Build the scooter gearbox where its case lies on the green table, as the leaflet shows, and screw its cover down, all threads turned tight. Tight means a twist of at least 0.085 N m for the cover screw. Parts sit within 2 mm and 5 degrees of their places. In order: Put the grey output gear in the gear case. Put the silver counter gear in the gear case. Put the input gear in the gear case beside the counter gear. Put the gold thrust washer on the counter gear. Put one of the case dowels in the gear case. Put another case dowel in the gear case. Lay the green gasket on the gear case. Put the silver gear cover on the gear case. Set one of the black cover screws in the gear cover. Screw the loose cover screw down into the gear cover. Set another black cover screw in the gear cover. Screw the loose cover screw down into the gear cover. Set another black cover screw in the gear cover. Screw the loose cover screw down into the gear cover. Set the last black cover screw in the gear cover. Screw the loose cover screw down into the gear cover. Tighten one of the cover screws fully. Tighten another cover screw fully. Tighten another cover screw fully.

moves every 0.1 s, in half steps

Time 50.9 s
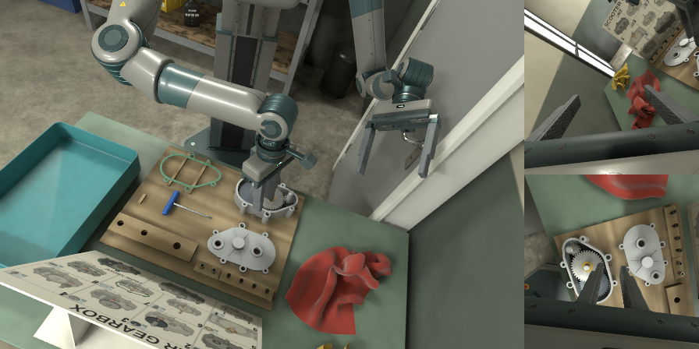C553 R531666350509599490434498425033e445601391 L593623350473536411442568545128e623650477

R425494379471520475500
R425494377471520473500
R423494380471520473500
R424496382473520472500
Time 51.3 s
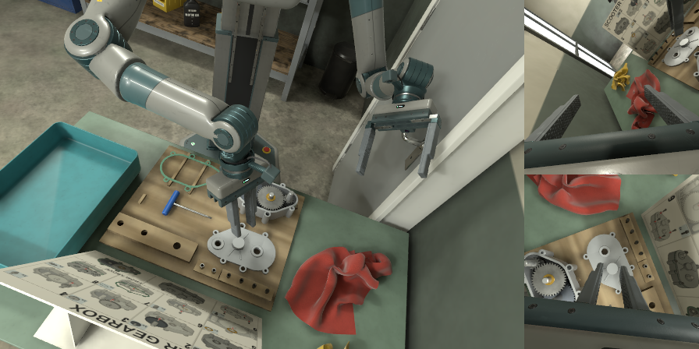C553 R519665330521594474426498433033e432603394 L593623351473536411442568545128e623650477

R427500387473518474500
R440518407478516480500
R455538433483512485500
R474552460488508492500
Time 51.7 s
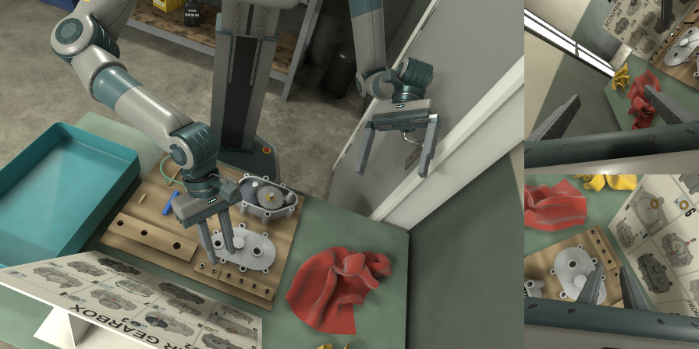C553 R508667312530586459419500441033e425606397 L593623350473536411442568545128e623650477

R487556482
R495546493496502499500
R498532500
hold
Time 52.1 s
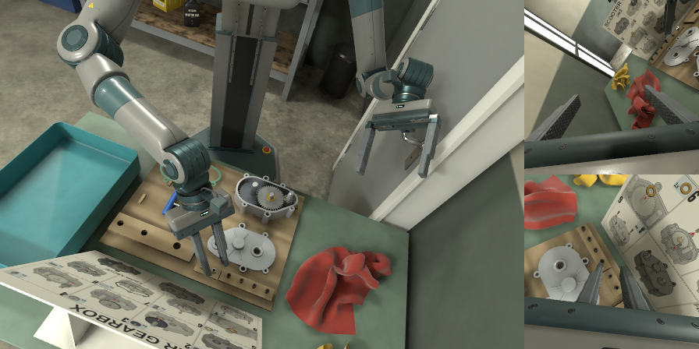C553 R506675309530585456418500443033e426610399 L593623350473536411442568545128e623650477

hold
R500500502
hold
hold
hold
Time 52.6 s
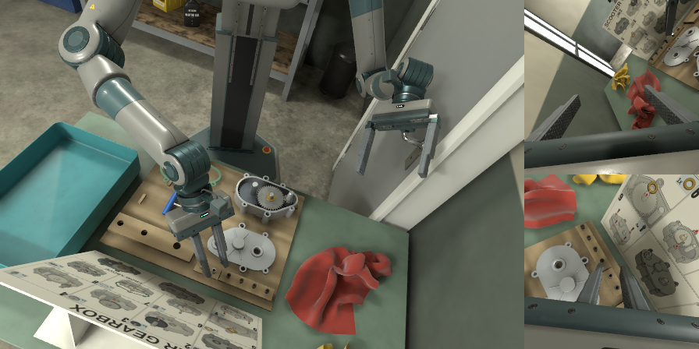C553 R506676309530584456418500443033e426610400 L593623350473536411442568545128e623650477

R498516502500500500488
R498532502
R498538502
R498530502
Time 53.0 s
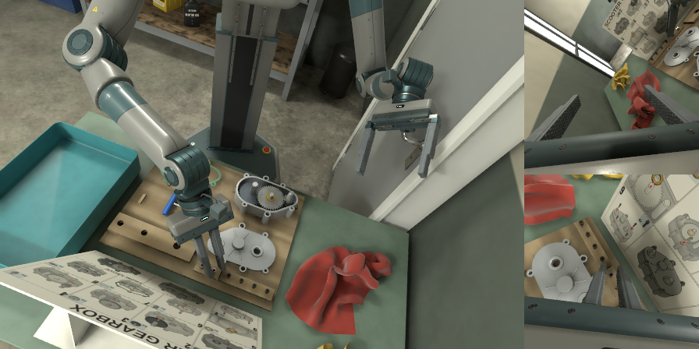C553 R506680309530585456418500443021e428612400 L593623351473536411442568545128e623650477

R498516502
hold
hold
hold
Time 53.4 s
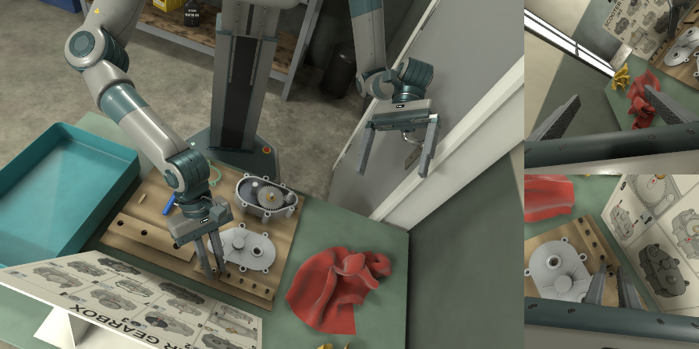C553 R506682309530585456418500443021e428613401 L593623350473536411442568545128e623650477

R498498502500500500479
hold
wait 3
R498494502
R498488502
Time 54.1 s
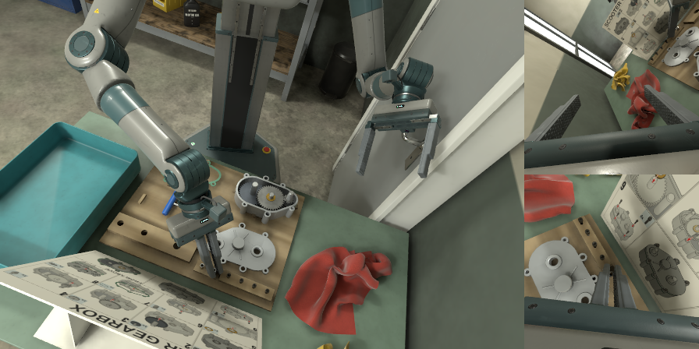C553 R506682309530585456418500443009e428613401 L593623350473536411442568545128e623650477

R498480502
R498470502
R500454502
R503438504
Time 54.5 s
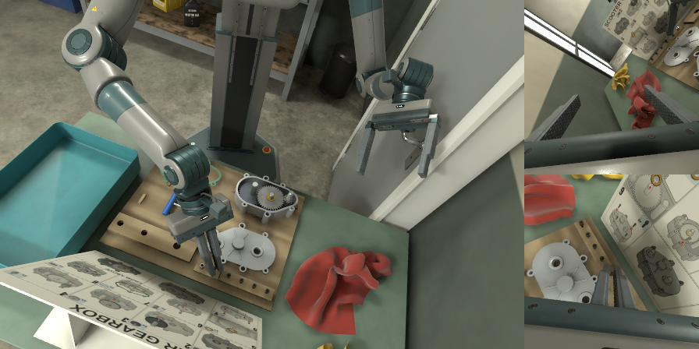C553 R506678309530585456418500443009e427611400 L593623350473536411442568545128e623650477

R508426513500498498500
R521422529500494498500
R543436555500490500500
R563456580500484500500
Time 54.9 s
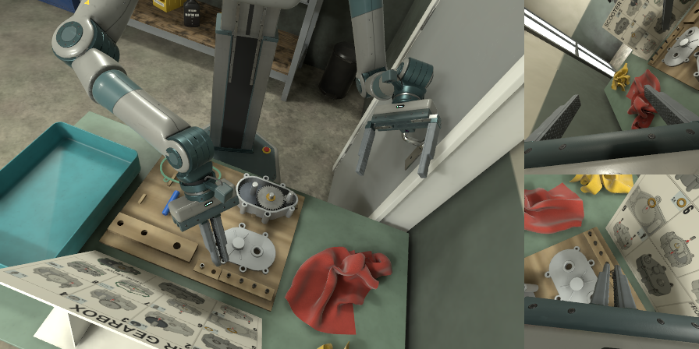C553 R509667312532584456419500441009e424608399 L593623350473536411442568545128e623650477

R581478601500480500500
R590492614500478500500
R593498619502478500500
R593498619502478500500
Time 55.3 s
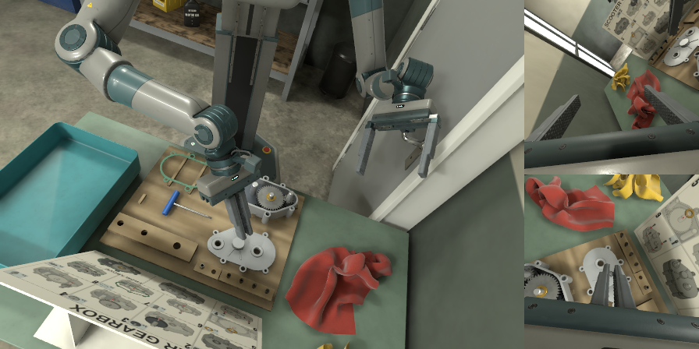C553 R522665329536584460426499433009e425610400 L593623351473536411442568545128e623650477

R587500610502480500500
R577506600500482500500
R556518573500486500500
R533530545
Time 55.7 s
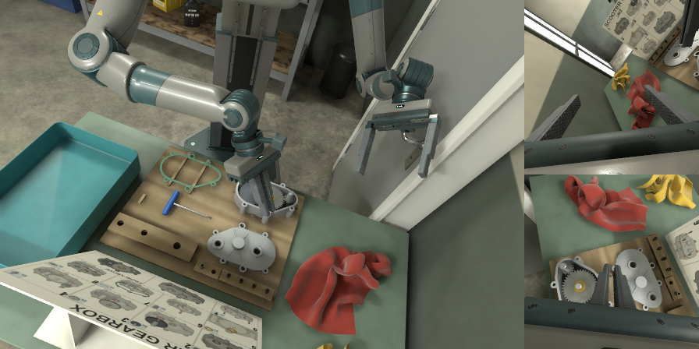C553 R535666345540584464433499425009e430614401 L593623351473536411442568545128e623650477

R514532522
R504526509
hold
R498504502
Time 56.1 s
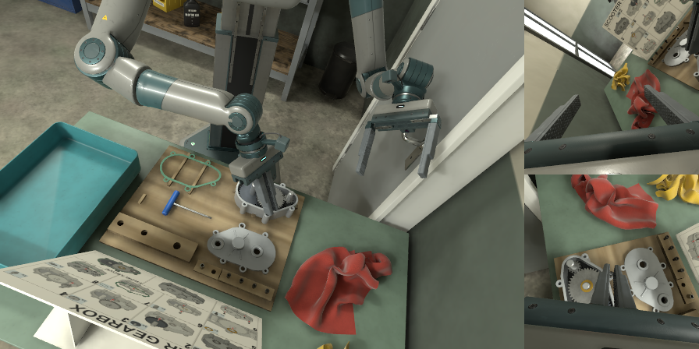C553 R537670347540584465435500424009e431617402 L593623350473536411442568545128e623650477

hold
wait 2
R498500502
R498504502
R498508502
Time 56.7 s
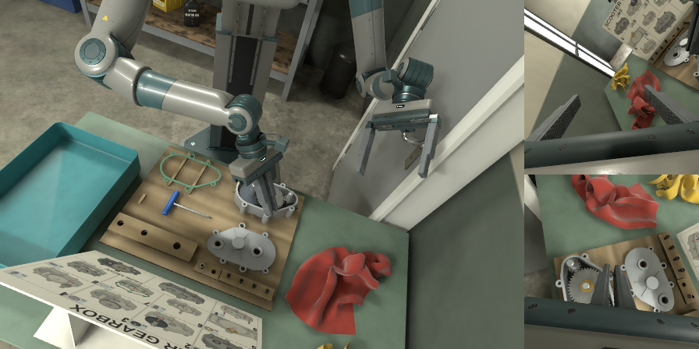C553 R537671347540584465435500424009e431617403 L593623350473536411442568545128e623650477

R498510502
R498510502
R498510502
R498512502
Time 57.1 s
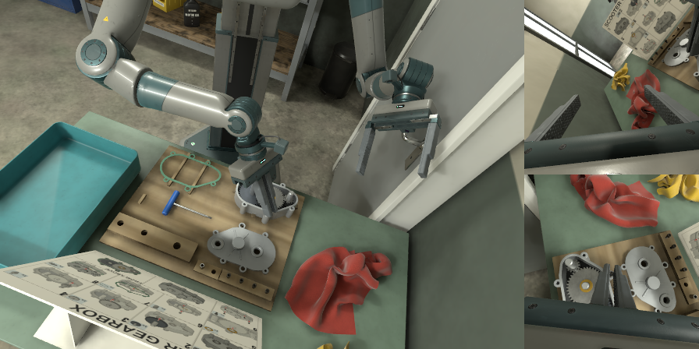C553 R537673347540584465435500424009e431618403 L593623350473536411442568545128e623650477

hold
R498506502
hold
hold
R498502502500500500512
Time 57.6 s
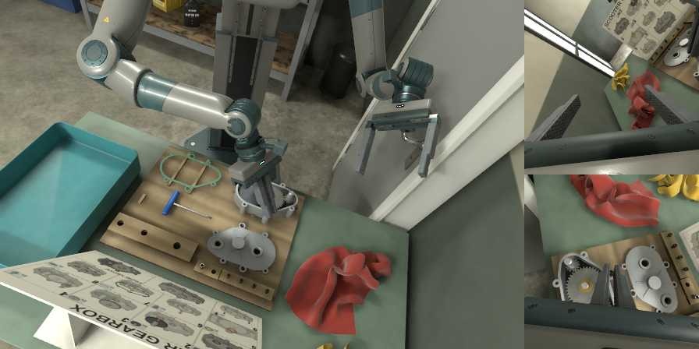C553 R537674347541584464435500424009e431619404 L593623351473536411442568545128e623650477

hold
hold
hold
hold
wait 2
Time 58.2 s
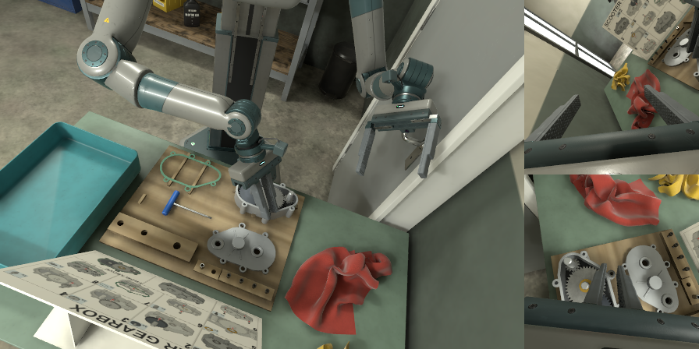C553 R537674347540584465435500424021e431619404 L593623350473536411442568545128e623650477

hold
R498486500
R496470501
R486460488500502500500
R466460472500506500500
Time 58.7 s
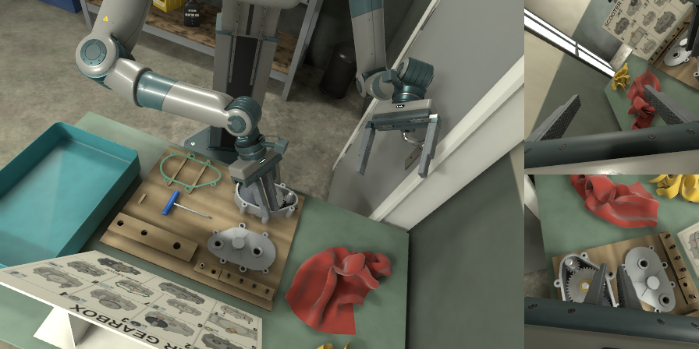C553 R537671347540584465435499424021e431617403 L593623350473536411442568545128e623650477

R442470448502512500500
R417480426502518500500
R400490408502520500500
R390496400500522500500
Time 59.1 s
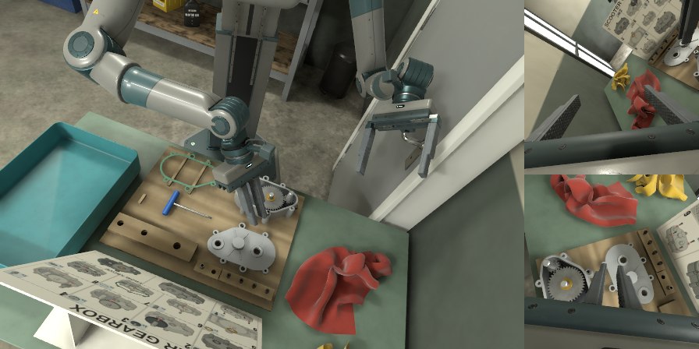C553 R526668337537585462429500430021e426614402 L593623350473536411442568545128e623650477

R388498398500524500500
R386498397500524500500
R393502404500524502500
R405512416500520502500
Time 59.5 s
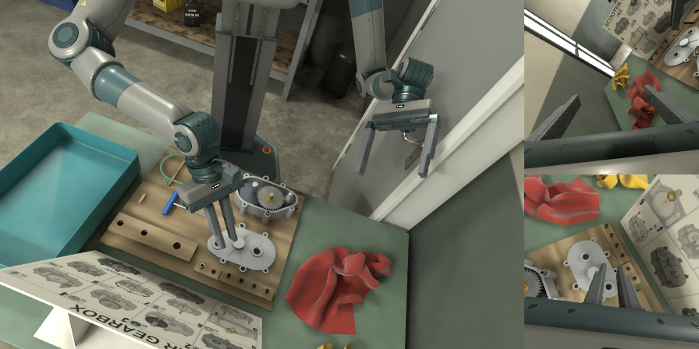C553 R509668320532585459420501439021e420610402 L593623350473536411442568545128e623650477

R430524438498516502500
R454538462498510500500
R476540480
R489534494
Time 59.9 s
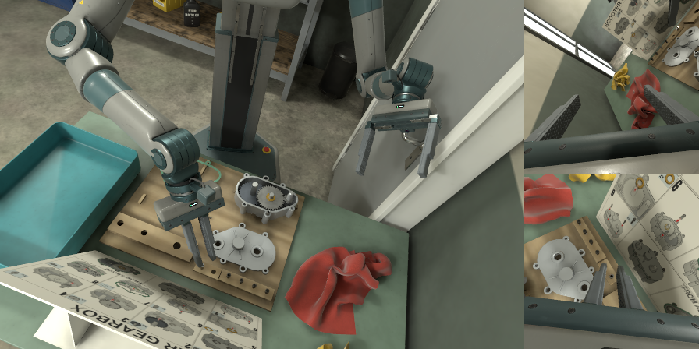C553 R499673312529585456417500445021e420610402 L593623350474536411442568545128e623650477

R496522499
hold
hold
hold
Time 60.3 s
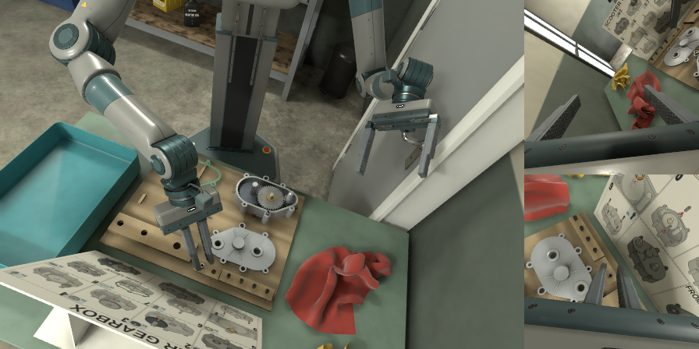C553 R499676311529585456416500445021e421612402 L593623350473536411442568545128e623650477

hold
R498516502
R498534502
R498540502
R498530502
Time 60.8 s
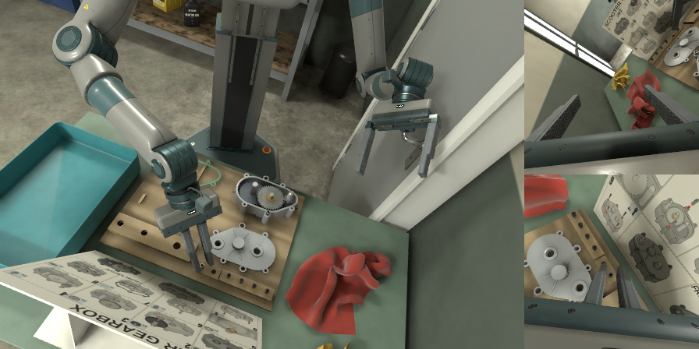C553 R499680311529585456416500445021e422613403 L593623351473536411442568545128e623650477

R498516502
hold
hold
hold
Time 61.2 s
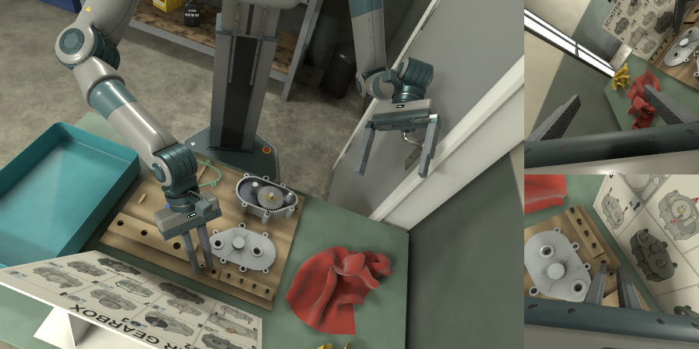C553 R499682311529585456416500445021e422614403 L593623350473536411442568545128e623650477

R500498502500500500479
hold
hold
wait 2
R498492502
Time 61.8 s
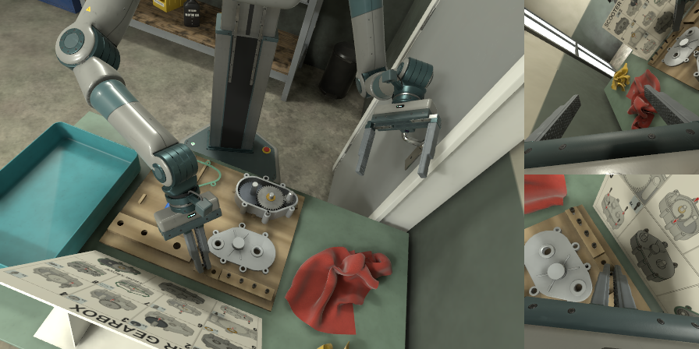C553 R499682311529585456416500445008e422614403 L593623350473536411442568545128e623650477

R498486502
R498480502
R498472502
R500456502
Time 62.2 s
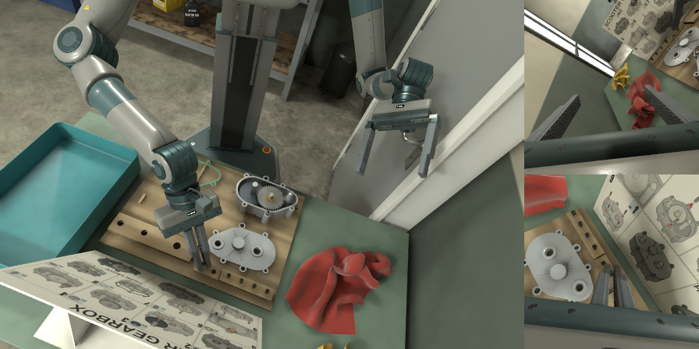C553 R499679311529585456416500445008e421613403 L593623350473536411442568545128e623650477

R500438502
R501418506
R507408515500498500500
R522416541502494500500
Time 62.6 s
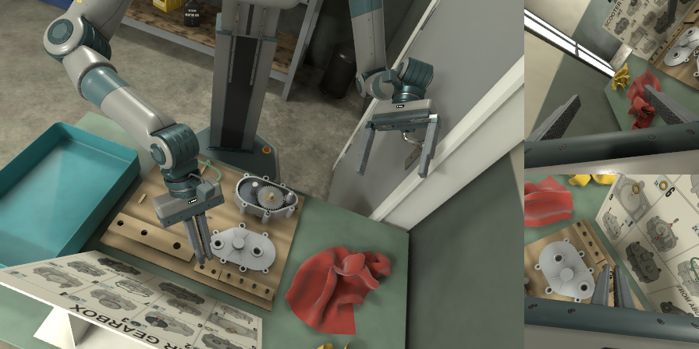C553 R500667312529585456417500445008e419609402 L593623350473536411442568545128e623650477

R537436569502488500500e481480495
R552462596502484500500
R563480615500480500500
R571494625500478500500
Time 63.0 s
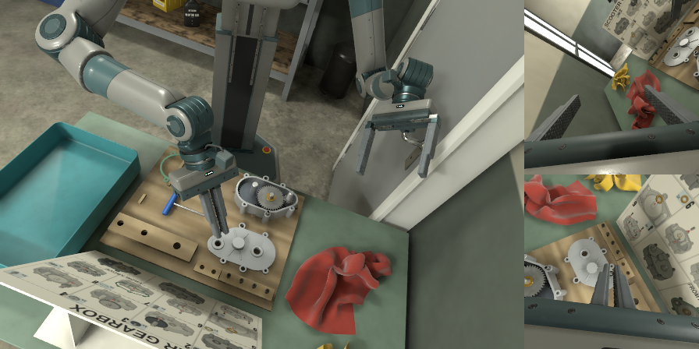C553 R508661327532585458421500438008e416608402 L593623351473536411442568545128e623650477

R572498629500478500500
R572498629502478500500
R573500631502478500500
R573498631502478500500
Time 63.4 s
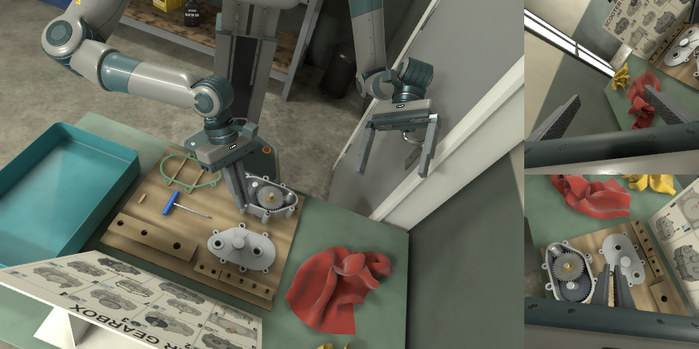C553 R519661347537585463429500429008e416612404 L593623351473536411442568545128e623650477

R573498631502478500500
R573500631500478500500e529524505
R570500628500478500500
R559512611500482500500
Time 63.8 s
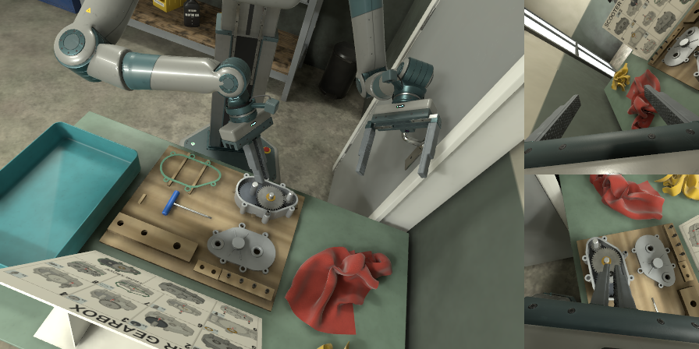C553 R531661367541585467438499421008e420616405 L593623350473536411442568545128e623650477

R549526589502486500500
R528542556502490500500
R516550530
R504544513
